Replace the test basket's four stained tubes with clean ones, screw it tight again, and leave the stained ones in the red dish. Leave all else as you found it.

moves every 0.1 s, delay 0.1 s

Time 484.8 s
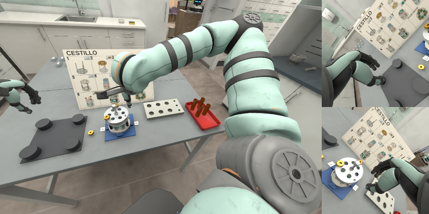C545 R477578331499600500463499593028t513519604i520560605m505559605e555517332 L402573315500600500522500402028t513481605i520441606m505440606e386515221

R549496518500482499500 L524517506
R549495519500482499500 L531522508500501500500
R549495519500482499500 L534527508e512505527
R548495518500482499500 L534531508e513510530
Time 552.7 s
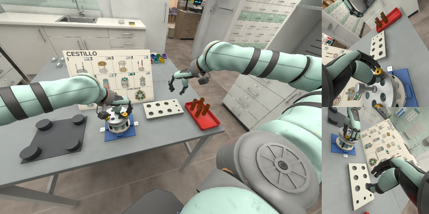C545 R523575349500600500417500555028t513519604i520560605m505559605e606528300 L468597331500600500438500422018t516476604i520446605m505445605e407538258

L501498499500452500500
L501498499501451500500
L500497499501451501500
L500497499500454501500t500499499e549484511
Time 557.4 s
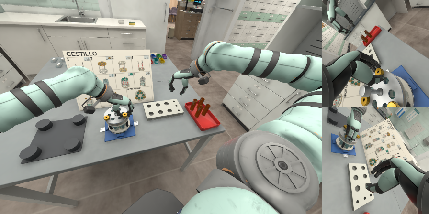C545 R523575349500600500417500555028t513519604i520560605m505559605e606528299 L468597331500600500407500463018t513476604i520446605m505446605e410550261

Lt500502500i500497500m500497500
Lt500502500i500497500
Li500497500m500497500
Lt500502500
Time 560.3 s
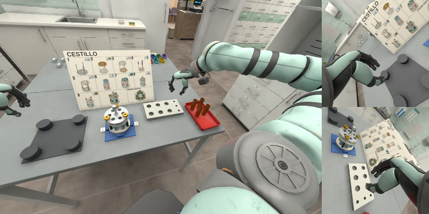C545 R523575349500600500417500555028t513519604i520560605m505559605e606528300 L393575313500600500528500404028t513481604i520440605m505440606e383518219

L501498499500500500500
hold
hold
hold
hold
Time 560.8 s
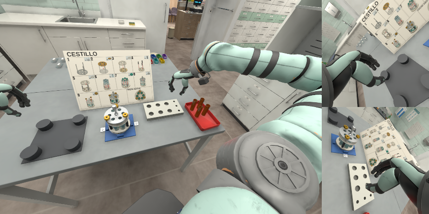C545 R523575349500600500417500555028t513519604i520560605m505559605e606528300 L393575314500600500528500404028t513481604i520440605m505440606e383518219

hold
hold
hold
hold
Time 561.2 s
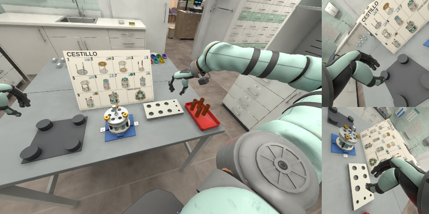C545 R523575349500600500417500555028t513519604i520560605m505559605e606528300 L393575314500600500528500404028t513481604i520440605m505440606e383518219

hold
hold
hold
hold
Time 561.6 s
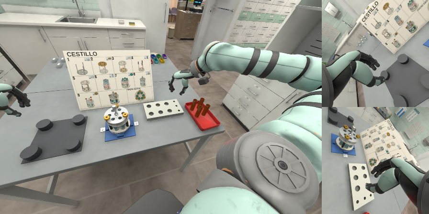C545 R523575349500600500417500555028t513519604i520560605m505559605e606528300 L393575314500600500528500404028t513481604i520440605m505440606e383518219

done
